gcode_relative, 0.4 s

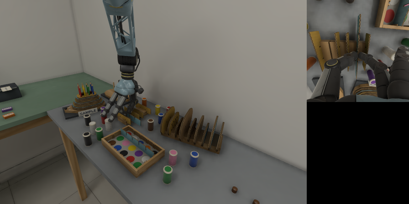R 790 176 54, -9 1 -100, -99 11 9, 0, tips 0 -12 176, 30 116 164, 0 9 178, -30 117 164. Base. Camera 291 -358 477, 72 53 -45, 60 -80 2

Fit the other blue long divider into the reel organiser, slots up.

G91 G1 X-0.8 Y-1.7 Z27.3
M100 (thumb) 0.0 1.5 -0.6
M100 (index) 0.0 -6.1 4.7
M100 (ring) 0.0 -7.8 5.5
